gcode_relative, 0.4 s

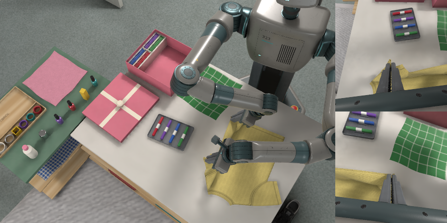R 423 -71 64, -2 -46 -89, -100 1 1, 3. L 671 -96 125, -2 -46 -89, -100 1 1, 3. Base. Camera 1136 56 1527, -38 -26 -89, -42 90 -8

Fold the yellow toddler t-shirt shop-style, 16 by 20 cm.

T1 G91 G1 X0.5 Y18.1 Z3.7 A-6.3 B0.4 C0.0 S2.2
T2 G91 G1 X1.2 Y38.6 Z3.7 A-6.8 B0.0 C0.2 S2.5
